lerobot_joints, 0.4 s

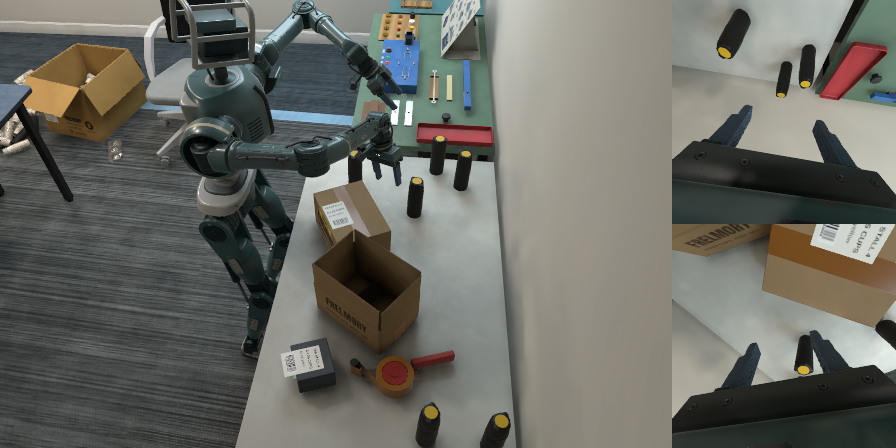R joints 100 11 -107 78 90 -78 9, 538 -28 291, 19 -9 -98, -83 51 -21, 70. L joints 117 69 -119 118 -116 54 -126, 526 300 370, 66 -6 -74, 9 100 0, 85. Torso joints 494. Base. Camera 642 -1339 1496, -14 66 -73, 98 17 -4
{"right_j1.pos": 99.9, "right_j2.pos": 10.5, "right_j3.pos": -107.1, "right_j4.pos": 78.2, "right_j5.pos": 90.4, "right_j6.pos": -77.9, "right_j7.pos": 8.8, "right_grip.pos": 64, "left_j1.pos": 117.5, "left_j2.pos": 69.3, "left_j3.pos": -118.6, "left_j4.pos": 118.2, "left_j5.pos": -115.7, "left_j6.pos": 54.0, "left_j7.pos": -126.0, "left_grip.pos": 78, "t1.pos": 493.6, "forward.pos": 0.0, "left.pos": 0.0, "turn_left.pos": 0.0}

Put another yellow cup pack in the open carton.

{"right_j1.pos": 99.9, "right_j2.pos": 10.7, "right_j3.pos": -107.0, "right_j4.pos": 78.4, "right_j5.pos": 90.4, "right_j6.pos": -77.8, "right_j7.pos": 8.8, "right_grip.pos": 64, "left_j1.pos": 117.5, "left_j2.pos": 69.2, "left_j3.pos": -118.5, "left_j4.pos": 118.3, "left_j5.pos": -115.8, "left_j6.pos": 54.1, "left_j7.pos": -125.9, "left_grip.pos": 78, "t1.pos": 493.6, "forward.pos": -2.0, "left.pos": 54.3, "turn_left.pos": 0.4}
